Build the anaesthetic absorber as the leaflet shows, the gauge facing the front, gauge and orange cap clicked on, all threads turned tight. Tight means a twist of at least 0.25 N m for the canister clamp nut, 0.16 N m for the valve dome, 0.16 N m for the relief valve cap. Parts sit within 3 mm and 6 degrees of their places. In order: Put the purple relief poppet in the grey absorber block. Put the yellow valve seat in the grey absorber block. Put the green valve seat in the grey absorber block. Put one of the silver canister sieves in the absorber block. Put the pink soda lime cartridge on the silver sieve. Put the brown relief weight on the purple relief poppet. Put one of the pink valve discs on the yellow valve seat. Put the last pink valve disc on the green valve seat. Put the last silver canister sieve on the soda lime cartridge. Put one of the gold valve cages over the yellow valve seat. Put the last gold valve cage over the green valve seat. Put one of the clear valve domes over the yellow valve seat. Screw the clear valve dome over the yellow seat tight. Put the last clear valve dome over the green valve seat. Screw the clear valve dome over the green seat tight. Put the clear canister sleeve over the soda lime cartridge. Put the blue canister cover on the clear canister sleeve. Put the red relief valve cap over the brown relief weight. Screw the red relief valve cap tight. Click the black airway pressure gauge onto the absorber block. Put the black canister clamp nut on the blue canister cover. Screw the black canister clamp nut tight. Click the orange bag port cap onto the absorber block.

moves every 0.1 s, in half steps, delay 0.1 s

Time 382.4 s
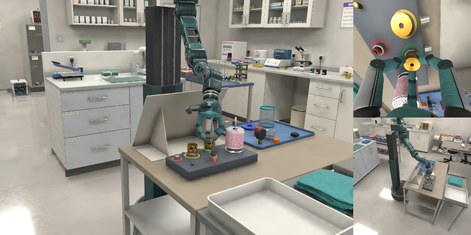C515 R530606551500600500520500598032t500476652i521512652m479512652e521534631

R500504502500514500500i494491496m506491496
R500504502500510500500i494491496m506491496
R500504500i494491496m506491496
Ri494491496m506491496
Ri494491496m506491496
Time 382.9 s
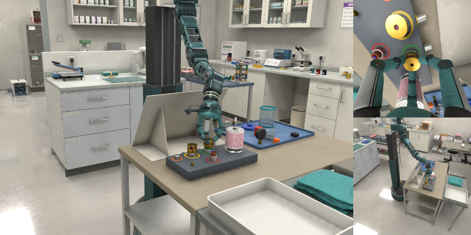C515 R529607551500600500530500595032t500476652i521512652m479512652e522533630

Ri494491496m506491496
Ri494491497m506491497
R500504500i494491497m506491497
R500508502i494491497m506491497
R500508500i494491496m507491496
R500508500i494492497m506493497
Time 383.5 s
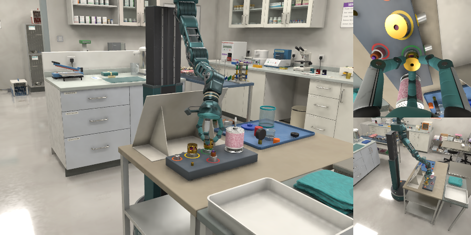C515 R529608551500600500530500595032t500476652i522512652m479512652e522532630

R500504500t500504499i497496499m503496499
Rt500499500i501500500m499500500
Rt500499500
Rt500498500i502501500m498501500
Rt500498500i502501500m498501500
Rt500496500i503502500m497502500
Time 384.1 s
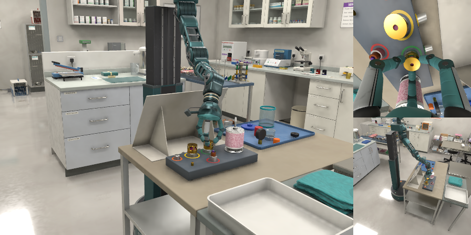C515 R529609551500600500530500595037t500474652i523513652m477513652e522532629

Rt500495500i504502500m496502500
Rm496502500
hold
Rt500499500
hold
R502492500t500495500i505503500m496503500
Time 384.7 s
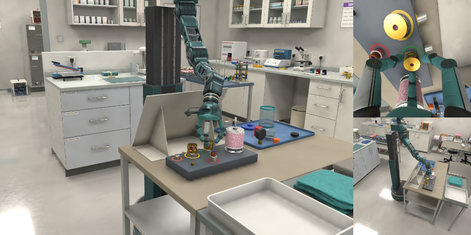C515 R529609551500600500530500595047t500468653i527516652m472516653e522532629

R502476500t500493500i507504500m494504500
R502454502
R504432504t500496500
R517426515
R536430528500498500500
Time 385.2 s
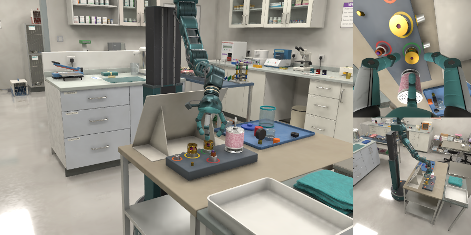C515 R530600551500600500530500595061t500461653i534519652m467519653e522535632

R557444545502496500500
R575460558502496500500
R584480565502494500500
R588494567500494500500
R588502569500494500500
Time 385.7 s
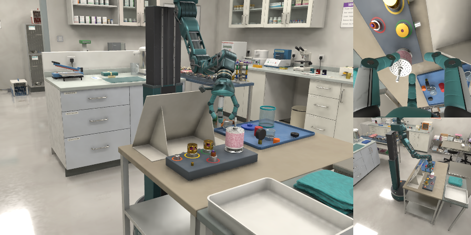C515 R546587564500600500527500596062t500461653i534520652m466520653e528542641

R588506569502494500500
R586508567502494500500
R586510567
R588510569500496500500
R588508569500494500500
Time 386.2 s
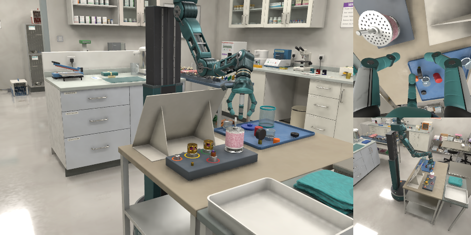C515 R569589582500600500522500597062t500461653i534520652m466520653e537547652

R586508567500494500500
R586510567502494500500
R586514567502494500500
R586520567502494498500
R582532565500494498500
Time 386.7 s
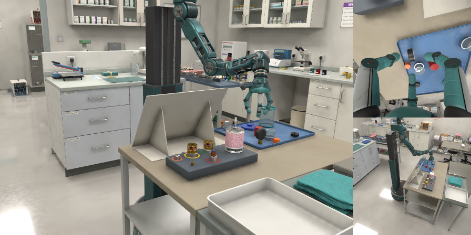C515 R590591598500600500518500598062t500461653i534520652m466520653e547546660

R577544561
R563554550500496500500
R544560535
R527558520
R512548509
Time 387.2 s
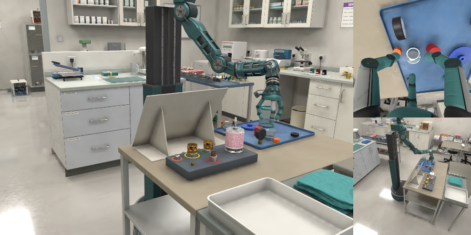C515 R610602614500600500513500599062t500461653i534520652m466520653e557543666

R504530502
R500514502
hold
R500500500500498500500
hold
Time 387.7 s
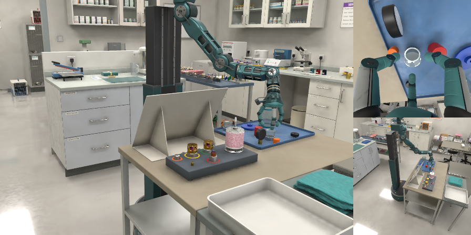C515 R612611616500600500513500599062t500461653i534520652m466520653e558542666

hold
R500506502
R500514504
R500522502
R502526500t500503500i498499500m503498500
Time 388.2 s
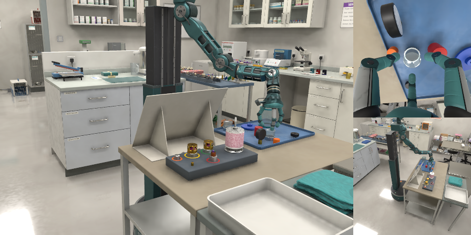C515 R612612616500600500512500599062t500461653i534520652m466520653e559541666

R500522500t500509500i493496500m508496500
R500514500t500512500i490494500m511494500
R500508500t500511500i490494500m510494500
Rt500503499i496498499m504498499
Rt500507497i492495496m510494495
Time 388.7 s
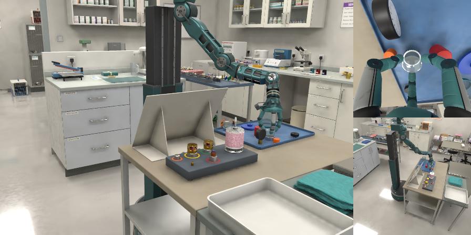C515 R612617616500600500512500599044t500470653i527515653m473515653e560540665

Rt500512494i485491492m517490491
Rt500515494i483490492m519489491
hold
Rt500513495
hold
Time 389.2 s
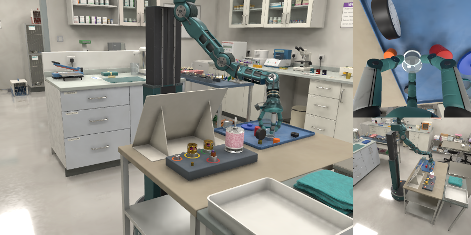C515 R612617616500600500512500599042t500471652i525515651m475515652e560540665

R500496500
R500484498
R498468498
R492450492500502500500
R485434485
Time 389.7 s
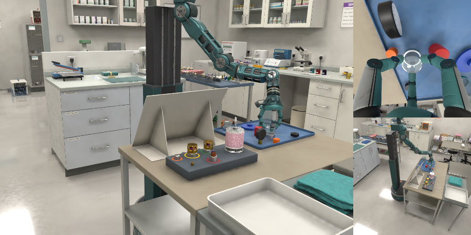C515 R612613616500600500512500599042t500471652i525515651m475515652e559541666

R471420476500504500500
R462414466500506500500
R454416457500508500500
R449422451500508500500
R445428447502510500500
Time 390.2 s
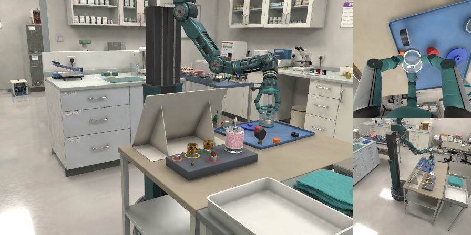C515 R603592607501600500518500598042t500471652i525515651m475515652e553544664

R441430444502510502500
R439434442500510502500
R439436442500510500500
R439436440500510500500
R437436440500510502500
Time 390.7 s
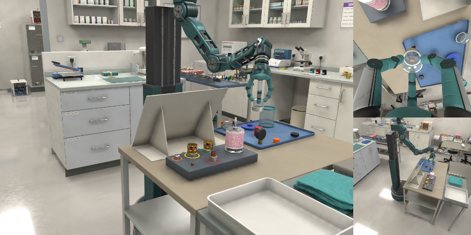C515 R589575594501600500526500597042t500471652i525515651m475515652e549541654

R437438440500510502500
R437438442500510500500
R437436442500510500500
R437436442498510500500
R439438442498510502500
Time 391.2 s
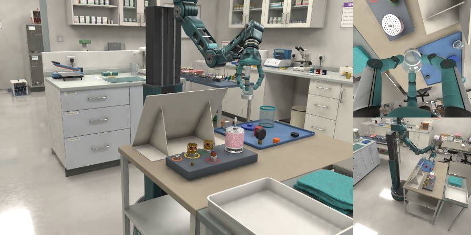C515 R570557577500600500535499593042t500471652i525515651m475515652e546534641

R441440444500510502500
R449448453500510500500
R456456459500508500500i485491494m517489492
R468466470
R477474479500504500500m517489492
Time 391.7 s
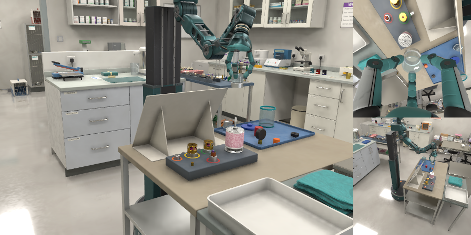C515 R557544565500600500543500590042t500471652i525515651m475515652e541523629

R489488489m517489492
Rm517489492
Rm517489492
Rm517488492
Rm517488492
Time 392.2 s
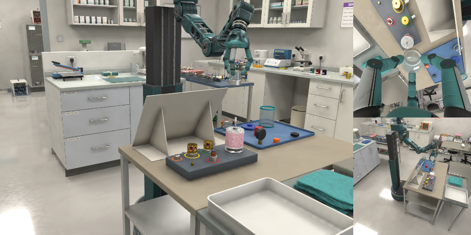C515 R554541562500600500544500590042t500471652i525515651m475515652e540520627

Rm517488492 B500500504
Rm517488492 B499500511
Rm517488492 B497500520
R502498502m517488492 B496500528
Ri485490494m517488492 B496500536
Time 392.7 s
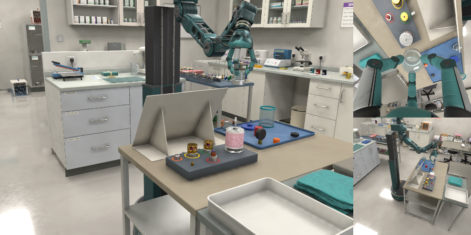C515 R560541564500600500541500591042t500471652i525515651m475515652e542520628

R502498504m517488492 B495500543
Rm517488492 B494500550
R502500500m517488492 B493500556
Rm517488492 B492500563
R502498502m517488492 B491499568
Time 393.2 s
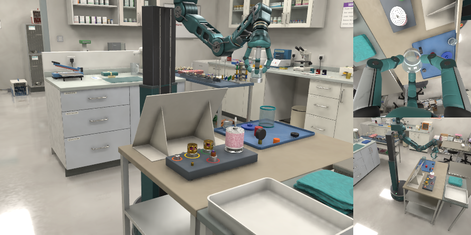C515 R583541580500600500524500597042t500471652i525515651m475515652e553520639

Rm517488492 B491499572
R500498502498498500500i485490493m517488492 B491499576
Ri485490493m517488492 B491499579
R500500500500500500500i485490493m517488492 B490499582
Rm517488492 B489499583
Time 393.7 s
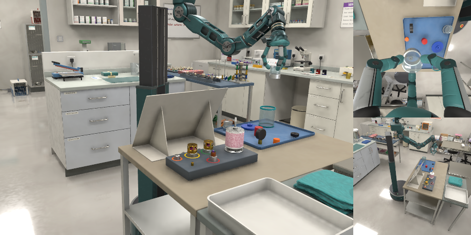C515 R612541613500600500495500600042t500471652i525515651m475515652e566520661

Rm517488492 B489499585
R498498502m517488492 B490499585
Rm517488492 B490499584
Rm517488492 B490499582
Ri485490494m517488492 B490499580
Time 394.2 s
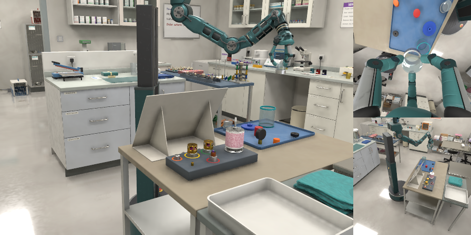C515 R632541657500600500465500594042t500471652i525515651m475515652e574520688

Rm517488492 B491499577
Rm517488492 B491499573
Rm517488492 B491499569
Rm517488492 B492499564
R498500498i485490493m517488492 B493499558
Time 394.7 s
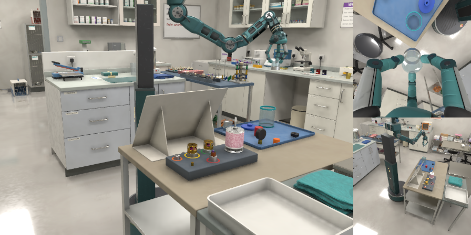C515 R638541700500600500441500581042t500471652i525515652m475515652e574520715

Ri485490493m517488492 B494499551
Rm517488492 B495499544
R500500498i485490494m517487492 B496499537
Ri485490494m517487492 B496500530
R500500498i485490494m516487492 B497500523
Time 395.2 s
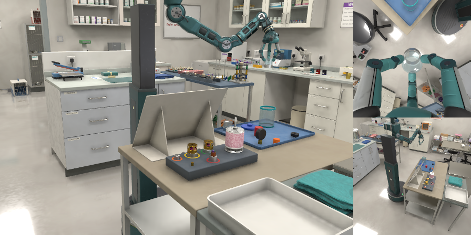C515 R635541726500600500428500569042t500471652i525515651m475515652e569520731

Rm516487492 B498500515
R500500496m516487492
Ri485490493m516487492 B497500495
R502500498i485490493m516487492 B492500481
Ri485490494m516487492 B484500465
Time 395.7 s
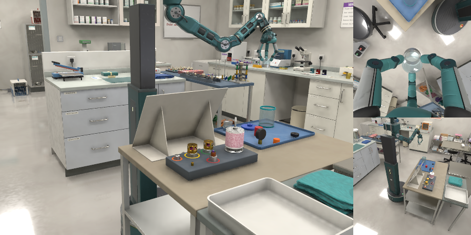C515 R634541729500600500426500567042t500471652i525515651m475515652e567521734

R496496494i485490494m516487492 B477501451
Ri485490494m516487492 B472501439
R492494492i485490494m516487492 B468502431
Ri485490493m516487492 B466502425
R498500500500502500500i485490493m516487492 B464503421
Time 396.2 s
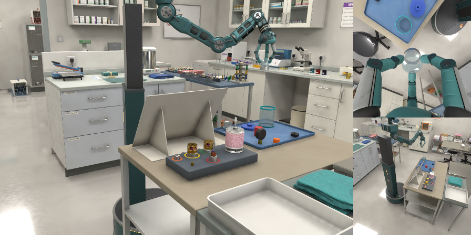C515 R623541698500600500438500579042t500471652i525515652m475515652e558520714

Ri485490493m516487492 B464503422
Ri485490494m516487492 B466503426
Ri485490494m516487492 B469502434
Ri485490494m516487492 B473502444
R504500504i485490494m516487492 B478501455
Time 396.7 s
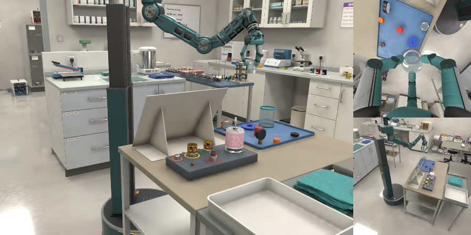C515 R591541651500600500465500594042t500471652i525515652m475515652e536520687

Ri485490493m516487492 B485501468
R508502504i485490493m516487492 B492501483
R508502504i485490493m516487492 B499501493
R508502504i485490494m516487492 B503501491
Ri485490494m516487492 B507501480
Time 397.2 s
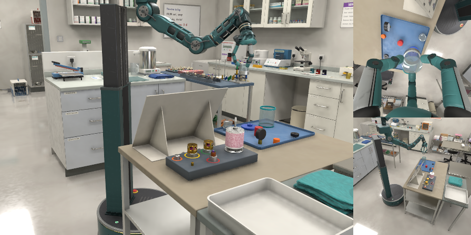C515 R581540640500600500473500596042t500471652i525515651m475515652e527520678

R500500498i485490494m516487492 B510500467
Ri485490494m516487492 B514500455
R498500494i485490493m516487492 B516500446
R500502494i485490493m516487492 B519500438
Ri485490493m516487492 B521499430
